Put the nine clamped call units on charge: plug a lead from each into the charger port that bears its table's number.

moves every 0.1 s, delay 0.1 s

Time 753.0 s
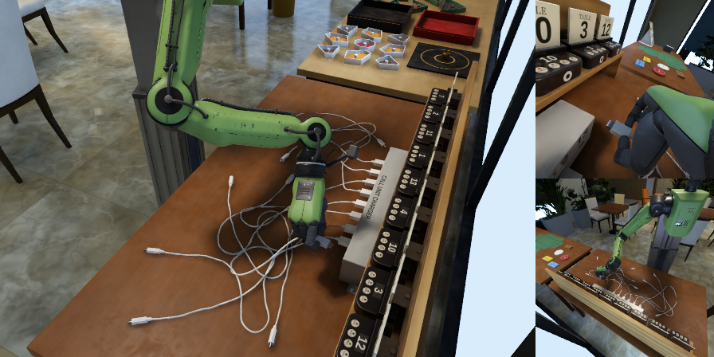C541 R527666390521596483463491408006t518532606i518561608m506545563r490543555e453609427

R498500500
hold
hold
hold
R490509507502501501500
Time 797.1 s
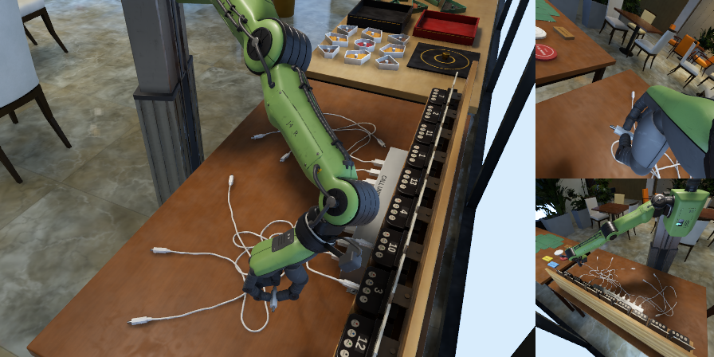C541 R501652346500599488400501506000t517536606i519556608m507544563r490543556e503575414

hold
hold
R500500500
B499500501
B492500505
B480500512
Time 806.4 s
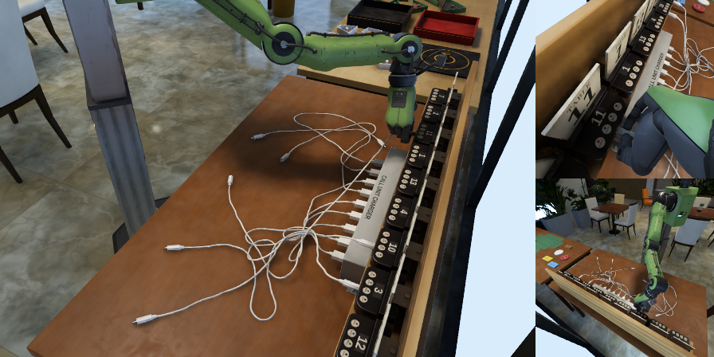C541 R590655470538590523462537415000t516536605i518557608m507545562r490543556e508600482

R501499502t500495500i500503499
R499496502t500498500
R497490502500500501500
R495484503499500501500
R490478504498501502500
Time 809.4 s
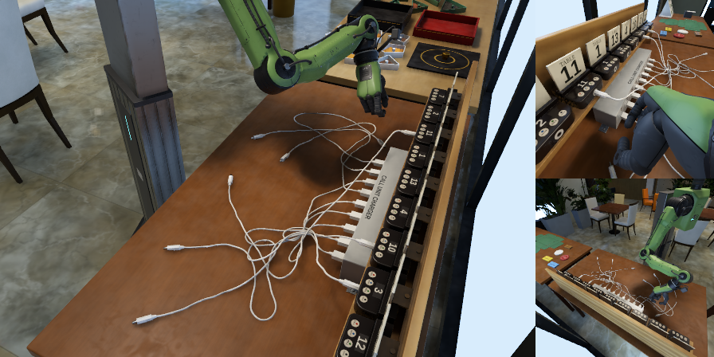C541 R581652496548588497468514406007t517531607i518563608m507543574r490540566e506616480

hold
R498499498
hold
hold
hold
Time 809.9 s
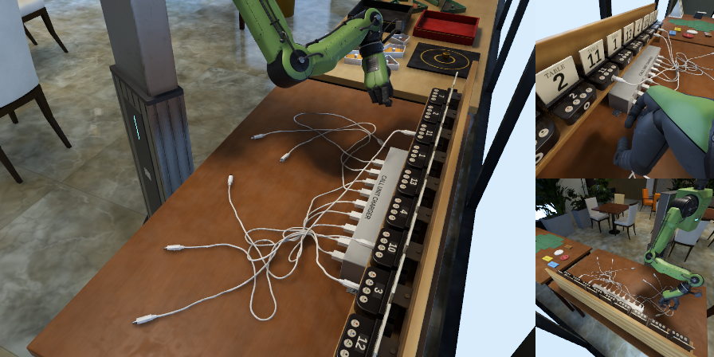C541 R585651505548588499473514405007t517531607i518563608m507543574r490540566e512616486

hold
hold
R499500499
hold
hold
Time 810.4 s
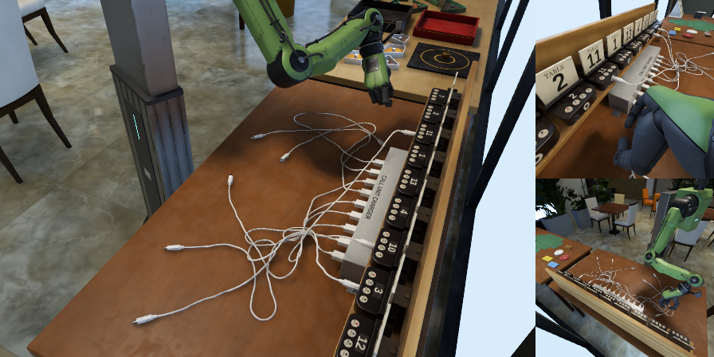C541 R585651505548588499473514405007t517531607i518563608m507543574r490540566e512616486

R498512501501503503500
R496524502501507507500
R494531502502510509500
R494532503501511510500
R495530502501511510500
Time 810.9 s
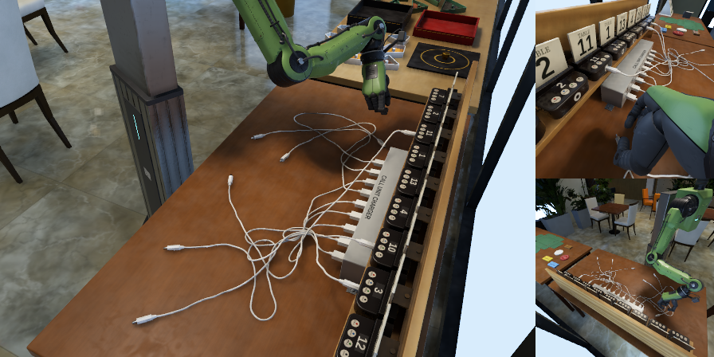C541 R584658506542591497466513407007t517531607i518563608m507543574r490540566e513618491

R497526502500510510500
R498521501500509509500
R498516501500507508500
R499509501500504505500
hold
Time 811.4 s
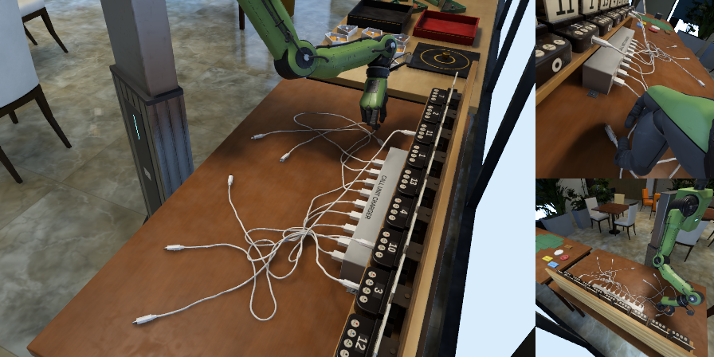C541 R581673506524597491447505416007t517531607i518563608m507543574r490540566e517619502

hold
hold
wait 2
R500500499
hold
hold
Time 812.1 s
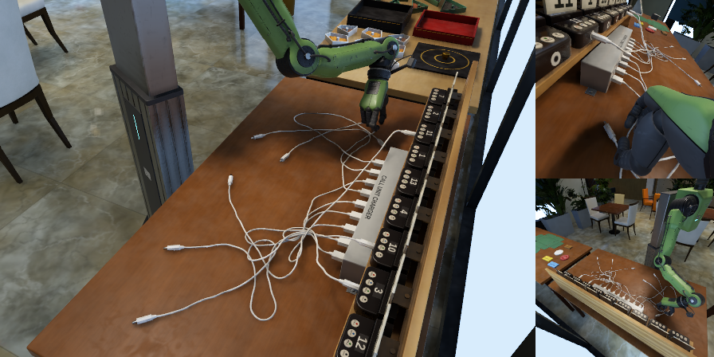C541 R581674506522597491446504416007t517531607i518563608m507543574r490540566e518619503

hold
R501491498500492500500t500496500i499504500
R503484497500484499500
R503481496500481498500t500496500
R502482497500481497500
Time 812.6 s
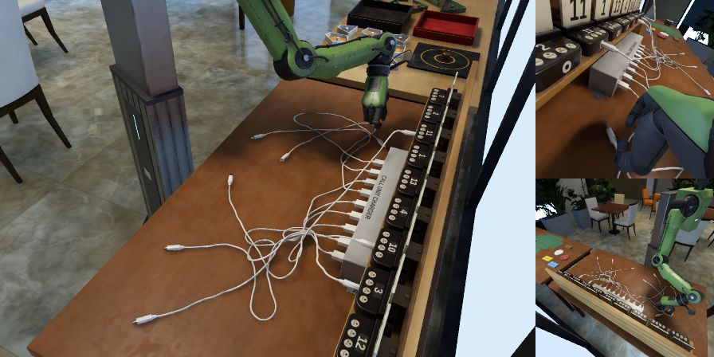C541 R582671506523597494455505411012t517528607i517566608m507543574r490540566e516619500

R502484497499481497500
R501486497499481497500
R501487497499481496500
R501488498498482495500
R502488498498482496500
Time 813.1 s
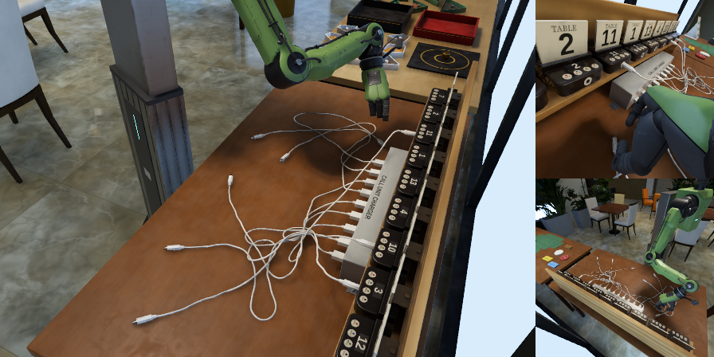C541 R583662504531595502492505400014t517526607i517567608m507543574r490540566e511617487

R502489497497481496500
R502489497496481496500
R502489497496482497500
R502489497495482498500
R502490497494482498500
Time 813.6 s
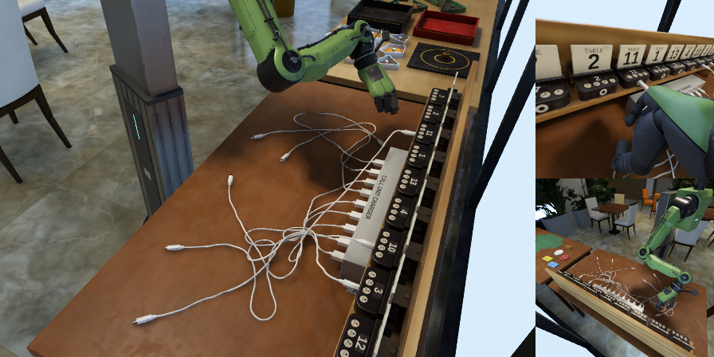C541 R584656503535593507525498403014t517526607i517567608m507543574r490540566e507612475

R503490495493482498500
R503492493492483499500
R504496492491483501500
R504501491491483502500
R504506491492483502500
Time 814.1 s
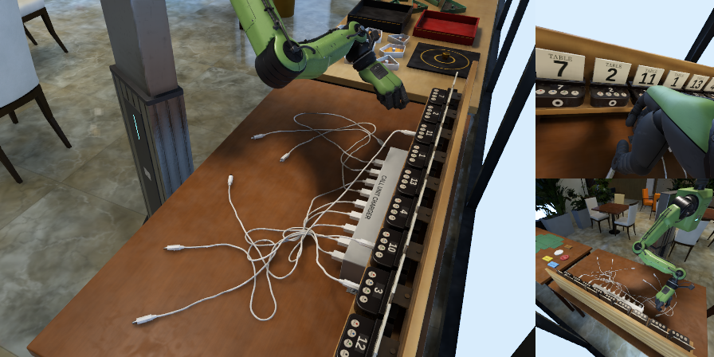C541 R586652499533594505554485417014t517526607i517567608m507543574r490540566e506603464

R503510491493483502500
R502512493494482503500
R501514495494482503500
R501515496495482503500
R501516496496482503500
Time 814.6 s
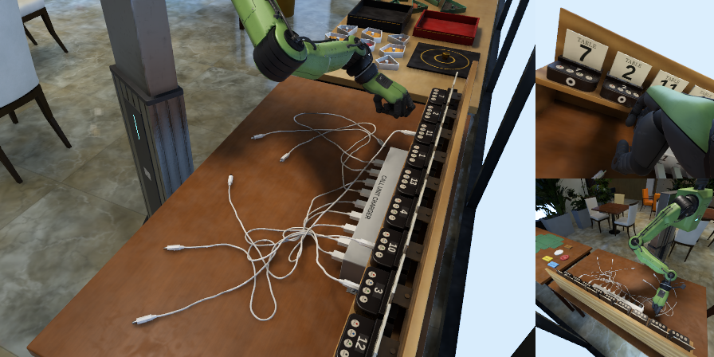C541 R587658495527596503578480441014t517526607i517567608m507543574r490540566e505595457

R500516497497481503500
R500517497497481503500
R500518497497481503500
R500519497498482502500
R499520498500487501500
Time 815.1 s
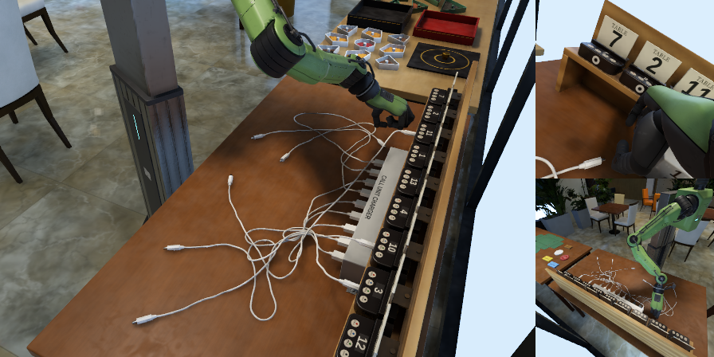C541 R587666494521598505593482469014t517526607i517567608m507543574r490540566e504591454

R499519498501492501500
R500512500
R500504500
hold
R500500500
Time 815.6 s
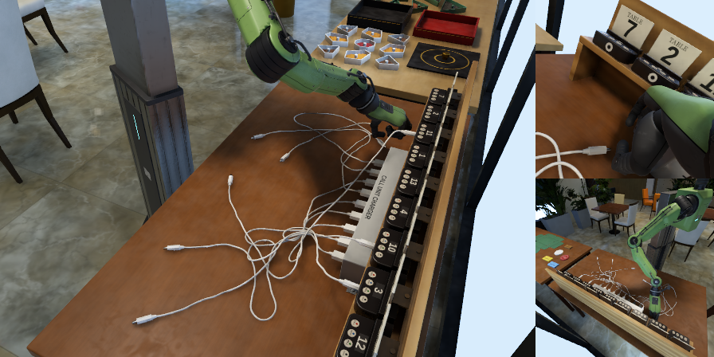C541 R587674493518598508597483482014t517526607i517567608m507543574r490540566e501595455

R500498501500501500500
R500491502501508500500
R500484503502515499500
R500481504502518499500
R500481503502519498500
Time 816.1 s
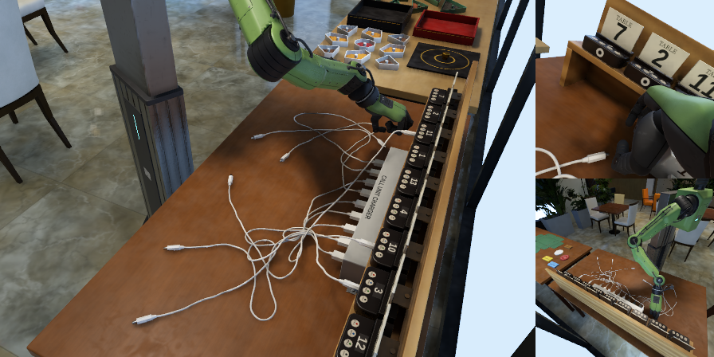C541 R587669494520598507593483469014t517526607i517567608m507543574r490540566e502594455

R500482503503519498500
R500484503503518497500
R499485503504518497500
R499485503504519497500
R499485504504518497500
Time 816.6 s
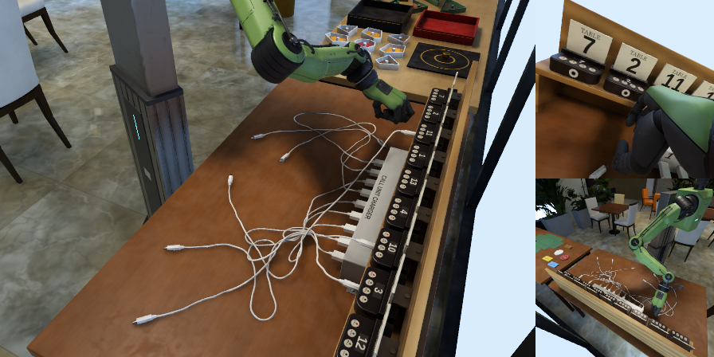C541 R587661495527596505577482438014t517526607i517567608m507543574r490540566e504596457

R499485504505518497500
R498486504505518497500
R498487505506518497500
R497489507507517497500
R496492509507517497500
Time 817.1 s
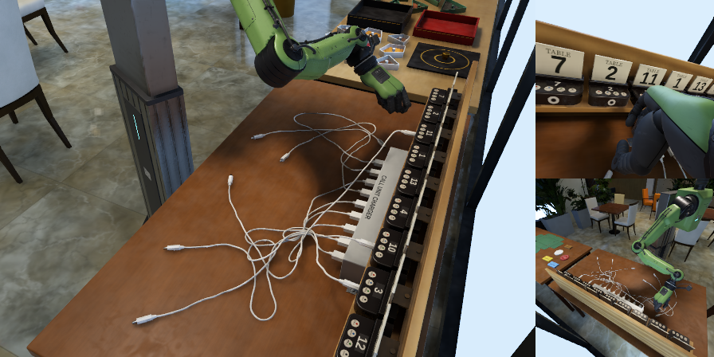C541 R586654497533594504554485417014t517526607i517567608m507543574r490540566e506602463

R496498509508517498500
R496503509508517499500
R497507507507517500500
R497509506507518501500
R497510505506518502500
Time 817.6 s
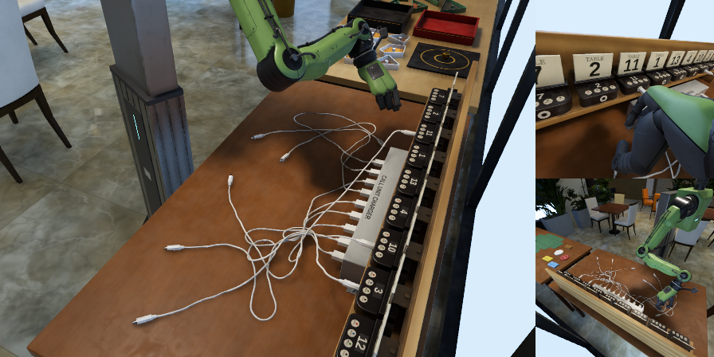C541 R585653502538592507526496403014t517526607i517567608m507543574r490540566e507610472

R498511504505518502500
R498511503504518502500
R498511503503518503500
R498511504503518503500
R498512504502519503500
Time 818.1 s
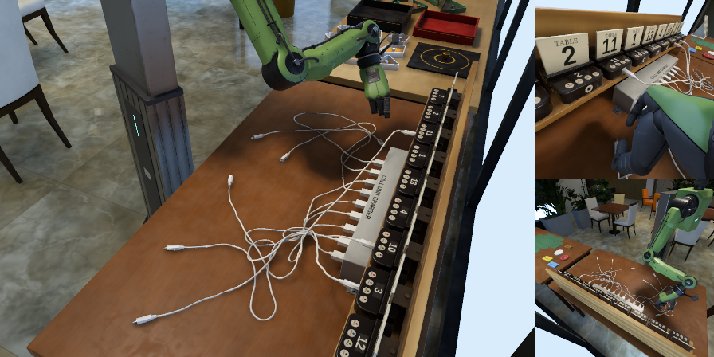C541 R583660504535594502489506401014t517526607i517567608m507543574r490540566e509616483

R498513503502519503500
R498515503501519502500
R498516503501519501500
R498518503501518501500
R498519503500516504500
